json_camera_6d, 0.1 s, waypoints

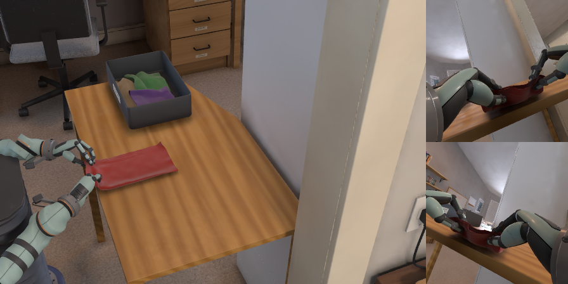R -332 109 1520, 22 -10 97, 63 -75 -22, 0, tips 14 30 106, 19 41 105, 7 42 107. L -362 60 1582, 77 63 7, -63 75 21, 0, tips 13 -31 105, 19 -41 105, 3 -42 105. Base. Camera 1877, 0 -78 -63
{"right": {"position": [-0.332, 0.109, 1.520], "rotation": [-0.746, -0.659, 0.100, 0.630, -0.746, -0.217], "gripper": 0.000, "thumb": [0.014, 0.030, 0.106], "index": [0.019, 0.041, 0.105], "middle": [0.007, 0.042, 0.107]}, "left": {"position": [-0.362, 0.060, 1.582], "rotation": [-0.082, 0.211, -0.974, -0.628, 0.748, 0.215], "gripper": 0.000, "thumb": [0.013, -0.031, 0.105], "index": [0.019, -0.041, 0.105], "middle": [0.003, -0.042, 0.105]}, "base": [0.000, 0.000, 0.000]}

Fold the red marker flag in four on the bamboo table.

{"right": {"position": [-0.323, 0.092, 1.512], "rotation": [-0.723, -0.685, 0.093, 0.665, -0.726, -0.178], "gripper": 0.000, "thumb": [0.016, 0.056, 0.095], "index": [0.016, 0.026, 0.098], "middle": [0.004, 0.032, 0.101]}, "left": {"position": [-0.354, 0.044, 1.573], "rotation": [-0.057, 0.183, -0.982, -0.666, 0.726, 0.174], "gripper": 0.000, "thumb": [0.014, -0.044, 0.101], "index": [0.017, -0.032, 0.101], "middle": [0.004, -0.037, 0.103]}, "base": [0.000, 0.000, 0.000]}
